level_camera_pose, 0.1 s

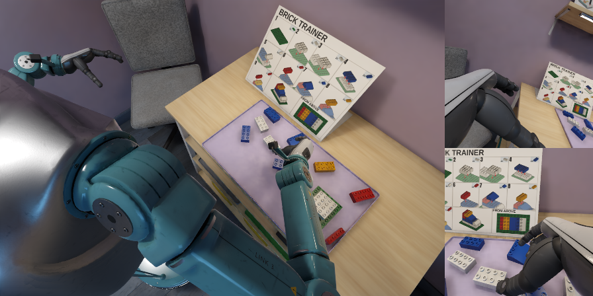R 178 660 357, -28 76 59, 90 0 44, 49, tips 15 3 124, 15 91 125, 6 44 74. L -409 528 585, 85 41 -33, -39 8 -92, 96, tips 15 12 123, 21 -106 124, 4 -106 125. Base. Camera 748, -5 88 47, 100 5 0
R545665339472576559590500544049t500500500i500500500m500500500 L398632396585541467461508408096t500500500i500500500m500500500 B500500500

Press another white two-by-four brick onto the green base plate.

R538666351475575561592500538049
